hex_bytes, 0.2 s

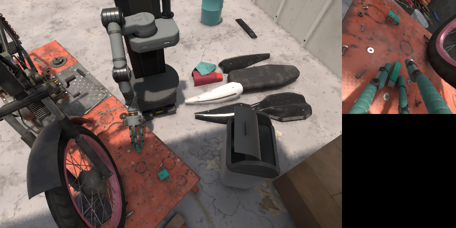R -258 1116 526, 12 58 -81, 8 -82 -57, 46. Base. Camera 1143, -3 82 57, 100 4 0

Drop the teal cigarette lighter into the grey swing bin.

7FF7ED7F9800800800B34800800800
